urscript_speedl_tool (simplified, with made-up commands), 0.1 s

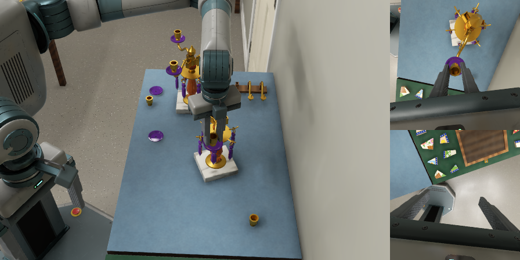R -258 641 383, 0 100 0, -50 0 -87, 128. L 53 813 776, 1 100 6, 94 -3 35, 28. Base. Camera 1821, 0 71 71, 100 0 0

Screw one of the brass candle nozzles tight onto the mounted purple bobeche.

right: speedl(in_tool([0.000, 0.000, 0.000, 0.00, 0.00, 0.00]), a=5)
right: rq_move(0)
left: speedl(in_tool([0.000, 0.000, 0.000, 0.00, 0.00, 0.00]), a=5)
left: rq_move(212)
set_base([0.000, 0.000, 0.00])
